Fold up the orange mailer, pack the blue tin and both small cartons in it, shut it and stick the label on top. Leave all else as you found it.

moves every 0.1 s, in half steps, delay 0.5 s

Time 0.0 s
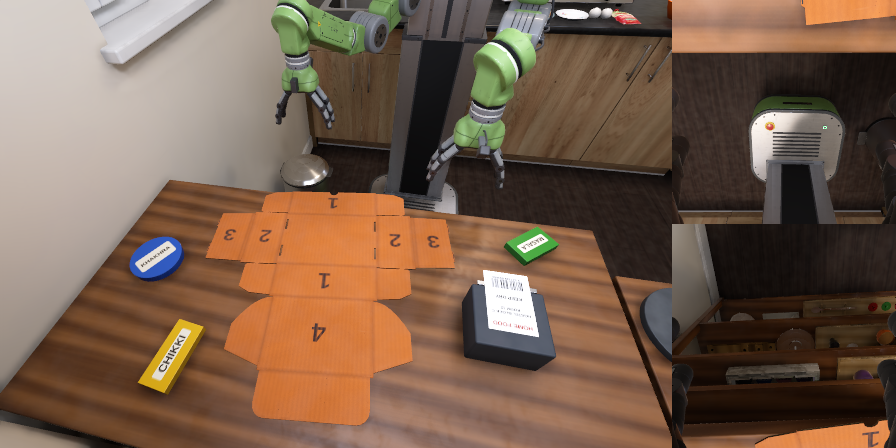C550 R477625452500600500597500477126t518426647i518574647m482574647r482426647e523589507 L572624388500600500403500523126t518574647i518426647m482426647r482574647e608577455

R501498502 L501498502
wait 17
R503500500498500501500 L504500502500496500500t500499500i500501500m500501500r500499500
R508502490487498509500t500506500i500494500m500494500r500506500 L506502501501482502500t500494500i500506500m500506500r500494500
R511502478475498517500t500512500i500489500m500489500r500511500 L508502497501464502500t500488500i500512500m500512500r500488500
R514504468471496521500t500511500i500489500m500489500r500511500 L511504495502446503500t500489500i500511500m500511500r500489500
R517504459472494515500t500509499i500490499m500490499r500510499e515554514 L511506495502436503500t500491500i500511500m500511500r500489500e503508493
R518504449487494502500t500506500i500489500m500489500r500511500e507520507 L511506495502432503500t500494500i500511500m500511500r500489500e506516491
R517504444505494489500t500505500i500489500m500489500r500511500e477476457 L513504494502432503500t500495500i500511500m500511500r500489500
R513504442517492483500t500505500i500488500m500488500r500512500 L513506494503432505500t500495500i500511500m500511500r500489500
R515504441519492482500t500507500i500489497m500489497r500511497 L511508495505434504500t500493500i500511497m500511497r500489497
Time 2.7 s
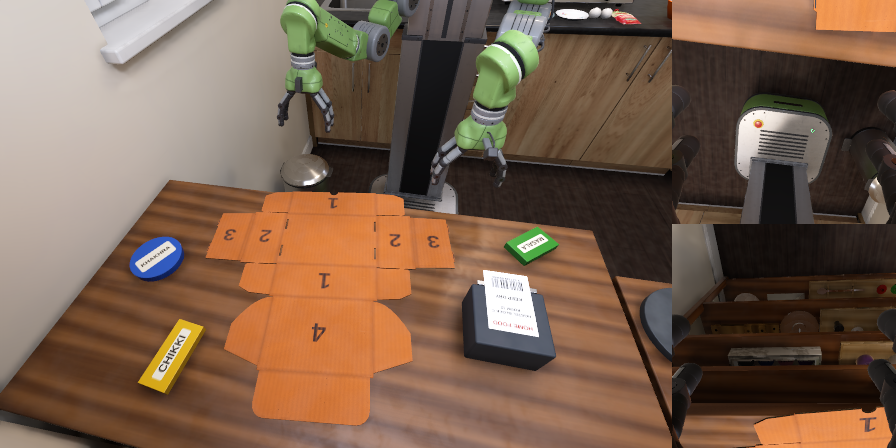C550 R478625448491599486597506478110t518437647i518563647m482563647r482437647e526600509 L573625388499600501400499500109t518563647i518437647m482437647r482563647e608579454

R516506442519494482500t500508500i500489492m500489492r500511492 L513508494504434502500t500492499i500511492m500511492r500489492
R517504444518494485500t500508500i500487486m500487486r500513486 L514504495502432503500t500492499i500512486m500512486r500488486
R517502444514494488500t500509496i500488487m500488487r500512487 L512504496502432503500t500491496i500512487m500512487r500488487
R518502446506494491500t500509493i500489492m500489492r500511492 L512504496504432502500t500491493i500511492m500511492r500489492
R518504446501494494500t500509490i500490497m500490497r500510497 L514504495504432502500t500491490i500510497m500510497r500490497
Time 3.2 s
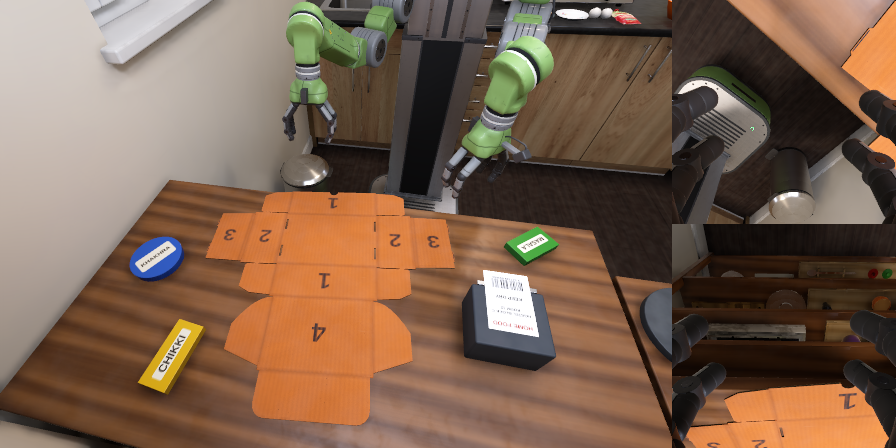C550 R482627433499599489599500484083t518447647i518546646m482546646r482454646e521596499 L576627386495600502418497443082t518553647i518454646m482454646r482546646e610583453

R518506446498494497500t500512487i500490499m500490499r500510499 L514506495503432505500t500488488i500510499m500510499r500490499
R518506446498494497500t500511491i500495500m500495500r500505500 L511506495505434504500t500490492i500505500m500505500r500495500
R518504446498494497500t500508495i500495500m500495500r500505500 L511506495508434504500t500492496i500505500m500505500r500495500
R517504444498494497500t500505499i500495500m500495500r500505500 L513506494510432503500t500494499i500505500m500505500r500495500
R517506444497496495500t500505500i500496500m500496500r500504500 L514506495510432503500t500495500
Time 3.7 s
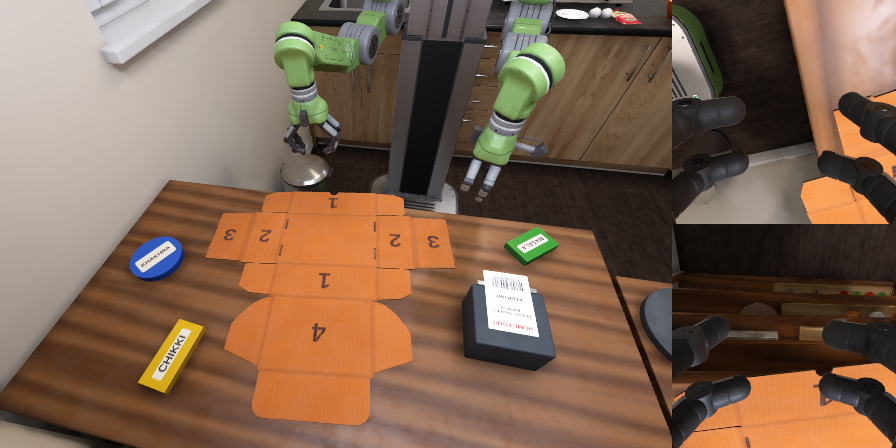C550 R487629418509600501599491489048t518462640i518527631m482527631r482473631e515589484 L578629384491600501466498406048t518538639i518473631m482473631r482527631e612588452

R518506446498496494500t500507500 L511504495510434503500t500493500
R516506447499494496500t500506500 L511506495511434505500
R516504447498494497500t500505500 L513506494511432505500t500495499
R517504444498494497500t500500499i500497499m500497499r500503499 L514504495510432503500t500499499i500503499m500503499r500497499
R518504446498494497500t500502498i500494497m500494497r500506497 L512504496511434502500t500499500i500500499m500500499r500500499
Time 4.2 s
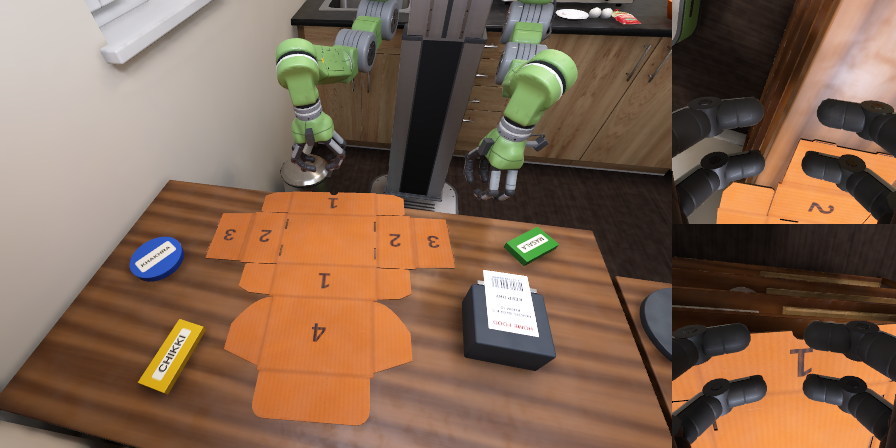C550 R491631403513599500599487494026t518476631i518518631m482518631r482482631e513589472 L581631382488599501525504403026t518524631i518482631m482482631r482518631e614593451

R516504447498494497500t500501500i500501500m500501500r500499500 L512506496511434505500t500499500i500499500m500499500r500501500
R515504452498496497500 L511506495511432505500
R513504456498496497500 L512506496511434505500
R512504462498496497500i500501501m500501501r500499501 L512504496510436503500
R512502465496496498500 L512504496510442503500
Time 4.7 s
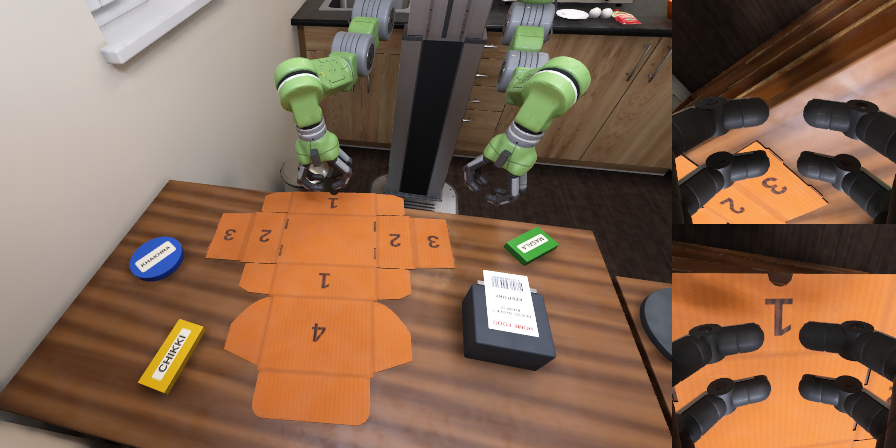C550 R495633389517599502599483500017t518482630i518514630m482514630r482486630e511585459 L584632380484599502575513435018t518518630i518484630m482484630r482516630e615597449

R509502471496498498500 L508504497508452501500
R508500480499498498500 L506502498506464501500
R503498490 L504500499503480500500
R502498499
hold
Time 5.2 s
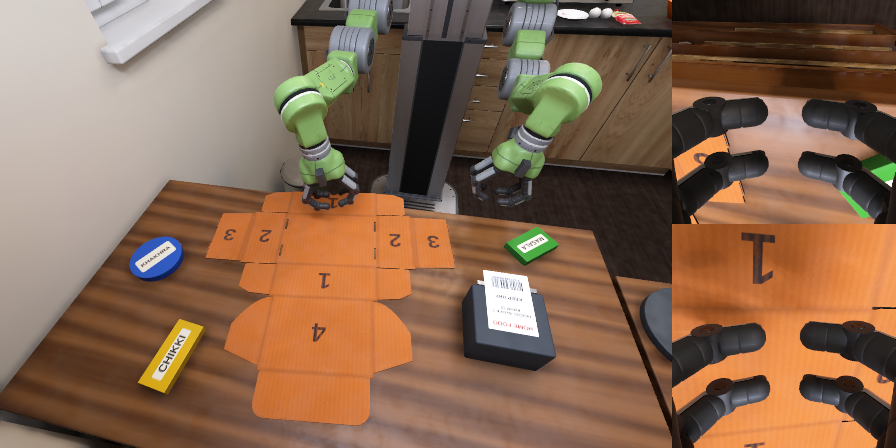C550 R498634377520598502598480504018t518483630i518517631m482517631r482483631e510577449 L586634378480598500597520488018t518517630i518483630m482483630r482517630e617601448

hold
hold
hold
R501496504 L501498504
R502496506 L501496504
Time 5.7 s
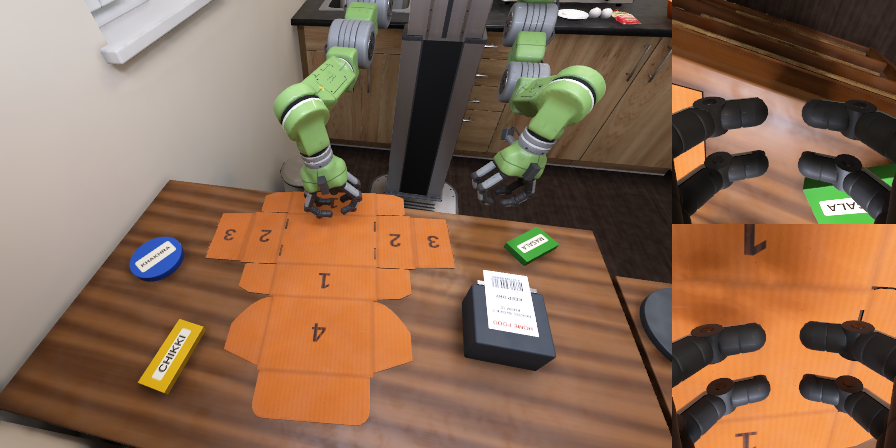C550 R499635373521598502598479505018t518483630i518517631m482517631r482483631e510574447 L587635378479598499598521505018t518517630i518483630m482483630r482517630e618602448

Re500472503
R502496506e500472500 Le499500496
Re498478497 L502498503
hold
B502499499
B507497497
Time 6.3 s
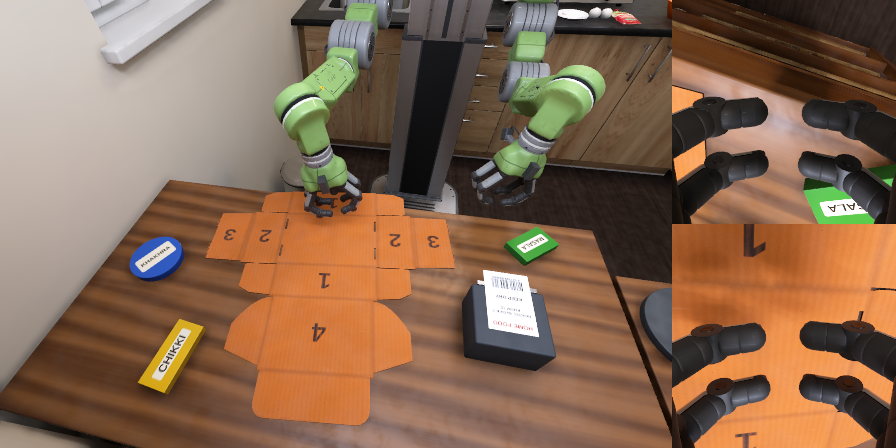C550 R499634374521598501598479505018t518483630i518517631m482517631r482483631e510574447 L587634378479598499598521505018t518517630i518483630m482483630r482517630e618602448

B516494495
B525491492
B534488488
B541485485
B546482484
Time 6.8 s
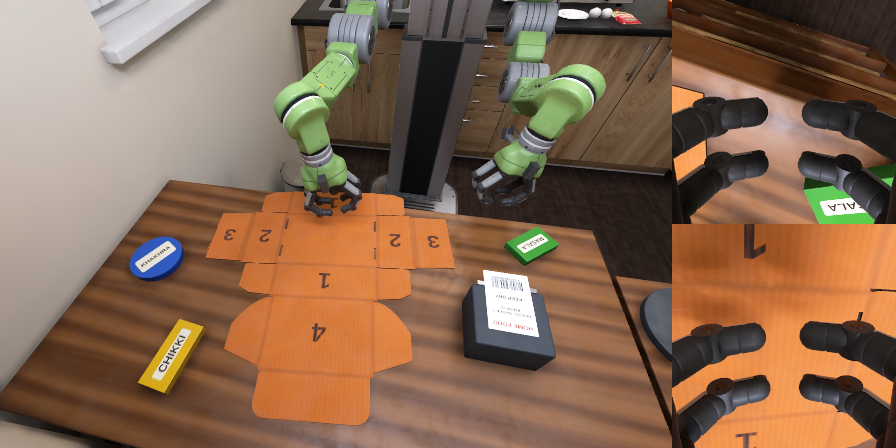C550 R499634374521598501598479504018t518483630i518517631m482517631r482483631e509571446 L586634378479598499598521504018t518517630i518483630m482483630r482517630e617602447

B548481484
B549481483
B548481483
B546482483
B542484485
